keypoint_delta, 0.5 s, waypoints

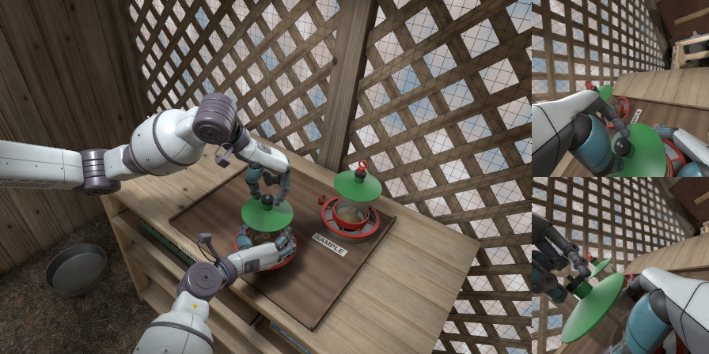R 14 721 632, 14 31 94, 99 0 -14, 91, tips 23 5 153, 29 118 157, 7 114 155. L 18 601 646, -1 100 0, -98 -1 -21, 12, tips 7 -34 153, 37 -77 156, 9 -56 87. Base. Camera 823, 1 64 77, 100 -2 0

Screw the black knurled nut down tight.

R500502500515500498485500503t498511500i500500500m500491500 L501500500511501502487501497t515491498i487510497m500500500 B500500500
